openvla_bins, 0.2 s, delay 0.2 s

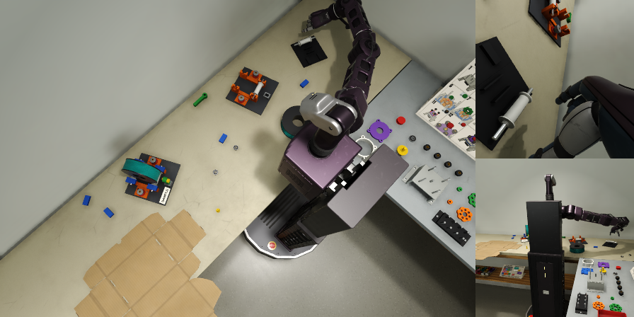R 330 -579 1439, -17 -12 98, -92 38 -11, 51, tips 12 -4 105, 13 83 105, 5 36 62, -8 34 55, -18 33 50. Base. Camera 1305, -1 -29 -96

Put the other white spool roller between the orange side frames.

122 139 144 128 128 128 161 128 128 128 128 128 128 128 128 128 128 128 128 128 128 128 128 128 128
